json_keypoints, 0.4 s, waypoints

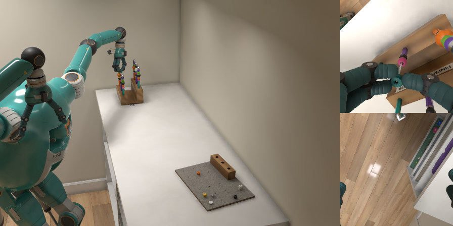R 278 -284 1166, -1 0 -100, 47 88 0, 126, tips 0 -75 146, 12 74 147, -12 74 147. L 78 786 973, 3 -19 -98, 12 98 -19, 7, tips 0 15 129, 12 -6 129, -12 -12 132. Base. Camera 1034 -1281 1772, -27 86 -43, 95 30 0
{"right": {"points": [279.2, -284.1, 1286.1, 243.9, -348.4, 1166.3, 312.8, -219.6, 1165.9], "thumb": [0.0, -74.9, 145.6], "index": [11.5, 73.6, 146.7], "middle": [-11.5, 73.6, 146.7]}, "left": {"points": [74.2, 808.7, 1090.8, 79.2, 798.9, 970.6, 76.1, 772.9, 975.5], "thumb": [0.0, 14.7, 129.5], "index": [11.5, -6.1, 129.0], "middle": [-11.5, -12.0, 132.1]}, "base": [0.0, 0.0, 0.000]}

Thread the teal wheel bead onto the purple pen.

{"right": {"points": [279.1, -284.1, 1286.1, 243.9, -348.5, 1166.3, 312.7, -219.6, 1165.9]}, "left": {"points": [74.7, 808.8, 1080.7, 79.2, 795.8, 961.1, 76.9, 776.2, 964.8], "thumb": [0.0, 11.2, 127.5], "index": [11.5, -6.2, 129.2], "middle": [-11.5, -6.6, 129.5]}, "base": [0.1, -0.2, 0.000]}
